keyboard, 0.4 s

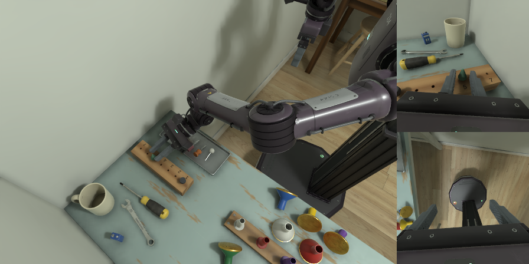R 326 519 617, 0 100 0, 46 0 89, 110. L -137 744 365, -75 43 -50, -53 4 84, 28. Camera 1611, 1 85 52, 100 -1 0

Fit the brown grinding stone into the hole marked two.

L> d19 r9 w18 k11 e7 l12 x2
